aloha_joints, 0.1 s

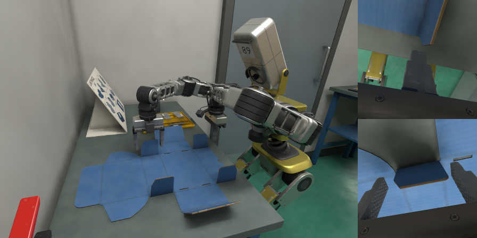R joints 103 0 -97 46 -76 95 -44, 554 -13 854, -1 0 -100, -100 0 1, 90. L joints 115 13 -94 119 113 -80 104, 269 -13 845, 0 0 -100, 0 -100 0, 0. Torso joints 219. Base. Camera 661 690 1269, -29 -87 -39, -95 30 3
[2.015, 0.224, -1.642, 2.081, 1.967, -1.391, 1.807, 0.00, 1.795, 0.005, -1.686, 0.805, -1.327, 1.650, -0.777, 0.82, 0.219, 0.000, 0.000, 0.000]

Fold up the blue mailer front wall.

[2.015, 0.225, -1.642, 2.081, 1.967, -1.391, 1.807, 0.00, 1.783, 0.010, -1.690, 0.821, -1.332, 1.634, -0.769, 0.82, 0.219, 0.000, 0.000, 0.000]
